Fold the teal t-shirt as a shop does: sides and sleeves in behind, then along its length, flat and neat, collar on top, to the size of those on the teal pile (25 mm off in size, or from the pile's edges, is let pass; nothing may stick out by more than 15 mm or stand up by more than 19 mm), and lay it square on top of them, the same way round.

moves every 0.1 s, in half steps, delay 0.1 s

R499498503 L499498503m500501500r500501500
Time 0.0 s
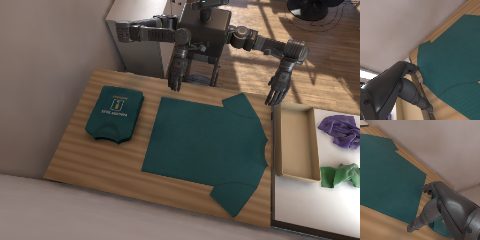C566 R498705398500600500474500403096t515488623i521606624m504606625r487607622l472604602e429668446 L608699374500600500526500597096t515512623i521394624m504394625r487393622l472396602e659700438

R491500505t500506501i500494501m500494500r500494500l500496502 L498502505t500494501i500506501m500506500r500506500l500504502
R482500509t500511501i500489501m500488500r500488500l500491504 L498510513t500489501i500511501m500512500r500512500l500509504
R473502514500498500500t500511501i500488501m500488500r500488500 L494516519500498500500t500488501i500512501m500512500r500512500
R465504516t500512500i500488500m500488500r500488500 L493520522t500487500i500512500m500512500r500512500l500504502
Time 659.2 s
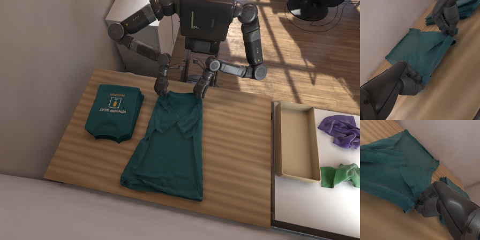C566 R475755409499600493481493402000t515538625i522551626m502547624r487546621l472549610e408694471 L527755408497600494555507583000t516459625i522448626m504449625r487453622l472451609e615733435

B464534499
B472526499
B483516500
Li497524489 B493506500
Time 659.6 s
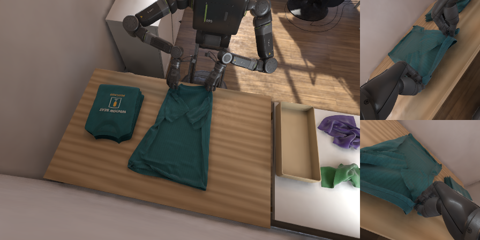C566 R492754422498600493480493402000t515538625i522551626m502547624r487546621l472549610e428694485 L544755420496600494555508583000t516459625i522448626m504449625r487453622l472451609e633733448

hold
hold
Lt505462479
hold
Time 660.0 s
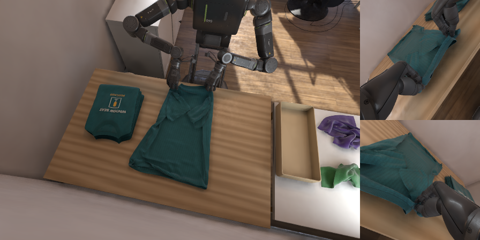C566 R490755421499600494480494402000t515538625i522551626m502547624r487546621l472549610e428694486 L542755419497600494556507583000t515459625i521448626m504450625r487453622l472451609e633733448

hold
hold
hold
hold
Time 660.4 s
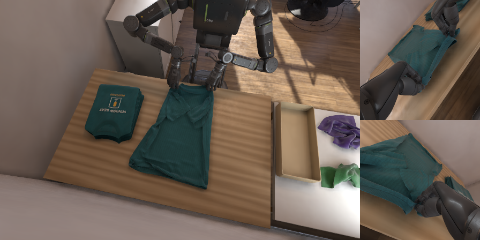C566 R491755421498600493480493402000t515538625i522551626m502547624r487546621l472549610e428694485 L543755420497600494555507583000t515459625i521448626m504450625r487453622l472451609e633733448

hold
hold
hold
R499500507500502500500 L499502503
R496502514 L496504505498500501500
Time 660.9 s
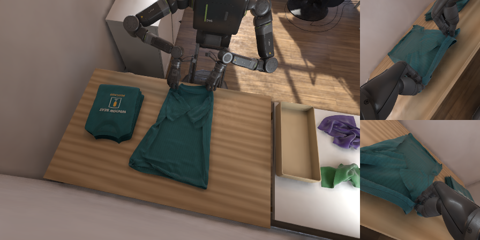C566 R491755421499600493480493402000t515538625i522551626m502547624r487546621l472549610e428694485 L543755420497600494555507583000t515459625i521448626m504450625r487453622l472451609e634733448

R494504519500504500500 L495508507
R494506519500506500500 L493510508497498504500
R492510515500506500500 L492512506497498504500
R493512513500506500500 L493512504497500504500
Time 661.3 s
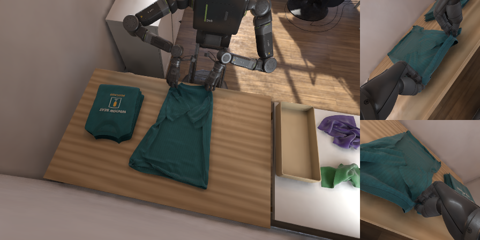C566 R489757425499600494476493403000t515538625i522551626m502547624r487546621l472549610e427694488 L541758421495600492555509583000t515459625i521448626m504450625r487453622l472451609e633735450

R494514510 L495514503
R494514506500504500500 L496514500
R496516500 L495512498
R496516497 L495512496
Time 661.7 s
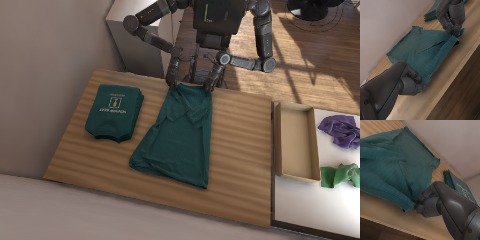C566 R488760426499600494473493404000t515538625i522551626m502547624r487546621l472549610e427696489 L539761421494599492555510583000t515459625i521448626m504450625r487453622l472451609e632736451

R497514495 L497512495
R497512495 L499508494
L501504497
hold
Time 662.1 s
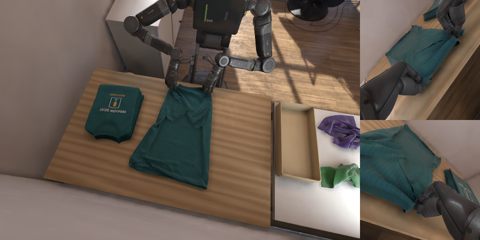C566 R487763425499600494473493404000t515538625i522551626m502547624r487546621l472549610e427697489 L539763420494599492555510583000t515459625i521448626m504450625r487453622l472451609e632736451

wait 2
Rt504535483i497480491m502495497r500503501l499503500 Lt504467483i498520491m500507496r500497500l499498500
Rt501514493i499497497m501507500r500508501l498512501 Lt502488494i500503498m500494500r500489501l498491501
Rt500490499i499517500m500522502r499526502l499524501 Lt500514499i500485500m500485500r498473502l499480501
Rt500480500i499522500m501526502r499525500l501524500 Lt500524500i500479500m501480501r499473501l501476500
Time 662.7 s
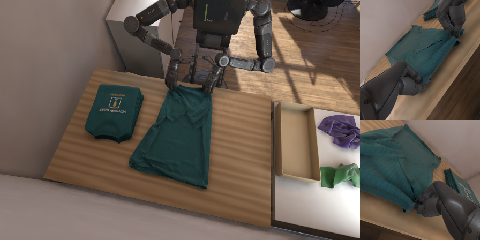C566 R487763425499600493473493404000t515538625i522552626m503549624r487549622l471552610e427697489 L539763420494599492555510583000t515458625i521447626m503449624r487450622l471448609e632736452

Rt500475501i499520500m501521501r501519500 Lt500527500i499479499m500485500r501483499
R503498501t500485500i500512499r501508499l502507499 Lt500515500m500488500r502494498l502491499
Rt500496500i500504499m500503499l501503499 Lt500504500i500495499l501496499
Li500499500
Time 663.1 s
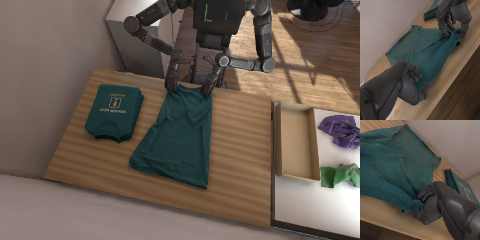C566 R487763425498600494473493404043t515517624i521575625m504575625r488575622l472577610e427697489 L539763420494599492555510583042t515483624i521425625m504427625r488425622l472424609e632736452

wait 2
L501498502
R501498502 L502498504
R502498504
L504498503
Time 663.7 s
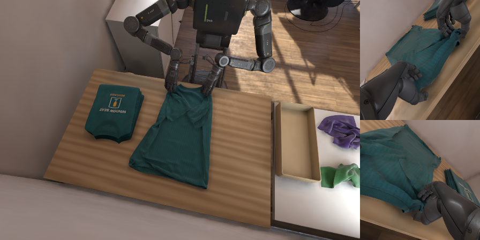C566 R487763425499600493473493404042t515518624i521575625m504575625r488576622l473578609e427697490 L539763421494599492555510583043t515482624i521424625m504424625r488424622l473422609e632736452

R502498504 L505498504
R502498504
R503498505 L504498503
L502498504
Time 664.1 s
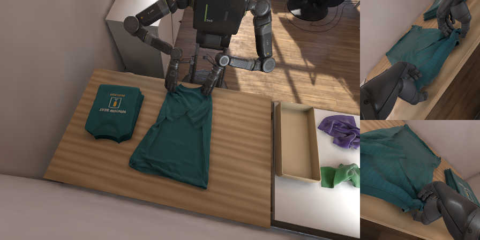C566 R487763426498600493473493404042t515518624i521575625m504575625r488576622l473578609e427697490 L539763421494599492555510583043t515482624i521424625m504424625r488424622l473422609e633736452

R502498504 L503498505
R502498504
R502498504 L504498503
hold
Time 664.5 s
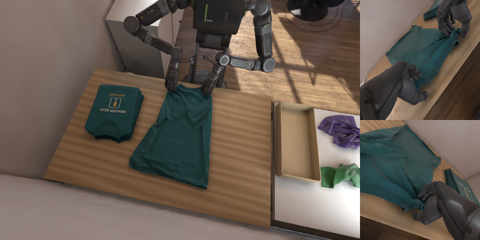C566 R488763427499600493473493404042t515518624i521575625m504575625r488576622l473578609e427697490 L540763422494599492555510583043t515482624i521424625m504424625r488424622l473422609e633737452

R501498502
hold
hold
R501484502 L502486504
R501472502 L502472504
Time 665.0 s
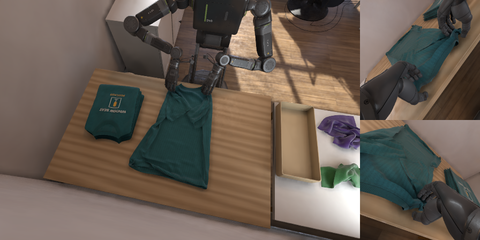C566 R488763427499600494473493404042t515518624i521575625m504575625r488576622l473578609e426697490 L540763422494599492555510583043t515482624i521424625m504424625r488424622l473422609e633736452

R501462502 L504462503
R500458504 L505456502
R498454501 L504454500
R497452499503498501500 L504452498501498497500e484484474
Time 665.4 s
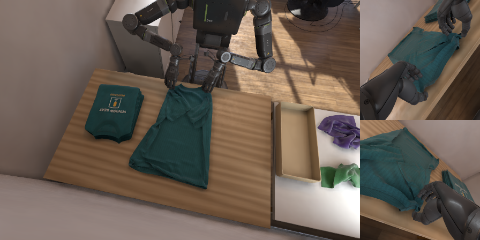C566 R487755428499600493473493404042t515518624i521575625m504575625r488576622l473578609e425693491 L540754422494599492555510583043t515482624i521424625m504424625r488424622l473422609e632735449

R495448496503496501500 L503448494503496496500e479480468
R494448494504496500500 L503446489505496497500
R492446489504496498500 L504446482505496497500
R489444483504496498500 L503444476505496497500
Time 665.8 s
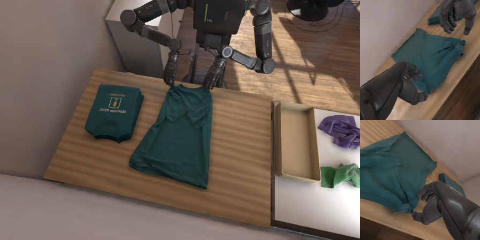C566 R486745427499600495475495403042t515518624i521575625m504575625r488576622l473578609e424688492 L541745421496600494553508584043t515482624i521424625m504424625r488424622l473422609e628732444

R486444478504496500500 L503444471505496497500
R485446472504496500500 L503446467505496497500
R486448469504494500500 L504450461505496497500
R482450466504496498500 L503452458505496497500
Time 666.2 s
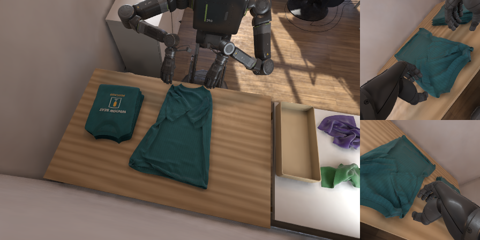C566 R483734422499600498478498402042t515518624i521575625m504575625r488576622l473578609e423682492 L541733415498600497551503586043t515482624i521424625m504424625r488424622l473422609e623726437

R481452465504496498500 L502454456504496498500
R482458466504496500500 L502458456504496498500
R485462467 L503464458504496498500
R483466468502498499500 L504468461504496498500
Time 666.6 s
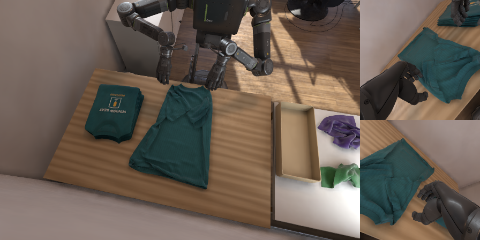C566 R479724415500600502482502402042t515518624i521575625m504575625r488576622l473578609e423678490 L541724406500600501548499588043t515482624i521424625m504424625r488424622l473422609e618720431

R484470470502496499500 L504472464
R490476476 L502476470502498499500
R495484487 L502484483
hold
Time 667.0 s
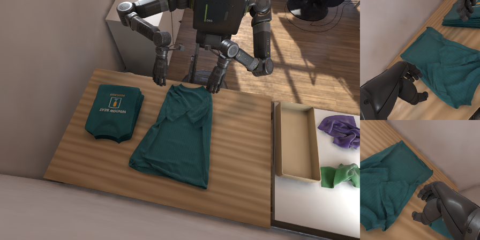C566 R475718408501600503484504401042t515518624i521575625m504575625r488576622l473578609e424676488 L541718398501600503546496589043t515482624i521424625m504424625r488424622l473422609e616715428

L503498501
hold
hold
hold
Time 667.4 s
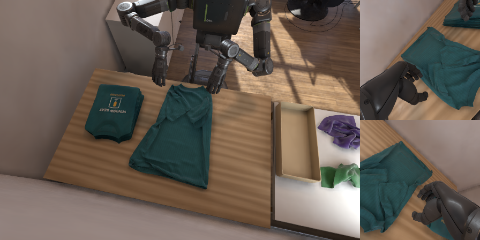C566 R475718408501600503484503401042t515518624i521575625m504575625r488576622l473578609e424676488 L541717397501600504546496589043t515482624i521424625m504424625r488424622l473422609e615714427

R503500501
Re500492500
hold
hold
hold
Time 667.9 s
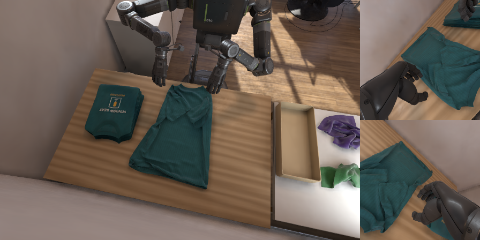C566 R475718408501600503484503401042t515518624i521575625m504575625r488576622l473578609e424674488 L541717397501600503546496589043t515482624i521424625m504424625r488424622l473422609e616714428

B503499500
B510496500
B521492500
R498502496 B533487500
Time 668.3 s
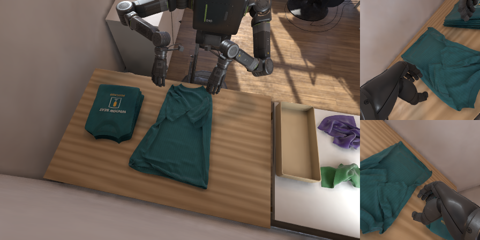C566 R474717406501600503484503401042t515518624i521575625m504575625r488576622l473578609e423675486 L541717395501600503546497589043t515482624i521424625m504424625r488424622l473422609e615714426

B543483500
L496504493 B550480500
B554479500
B557478500
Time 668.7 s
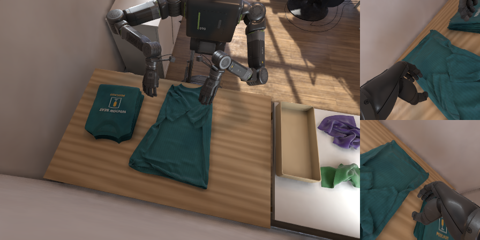C566 R462718388501600503484503401042t515518624i521575625m504575625r488576622l473578609e413675471 L529718377501600504546496589043t515482624i521424625m504424625r488424622l473422609e604714411

B557478500
B554478500
B549480500
B543483499
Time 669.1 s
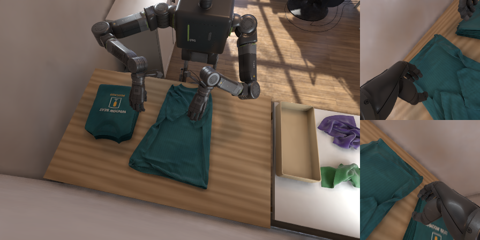C566 R446718363501600503484503401042t515518624i521575625m504575625r488576622l473578609e395675444 L513718353502600504546496589043t515482624i521424625m504424625r488424622l473422609e587714384

B534487499
B525490500
B513495501
hold
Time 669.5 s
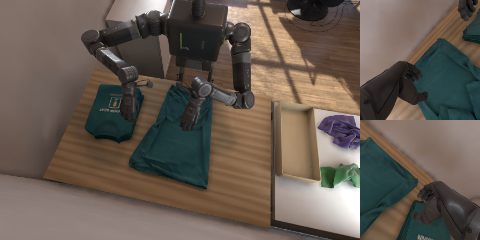C566 R440718354501600503484503401042t515518624i521575625m504575625r488576622l473578609e389674435 L506718343502600504546496589043t515482624i521424625m504424625r488424622l473422609e581714374

hold
hold
hold
hold
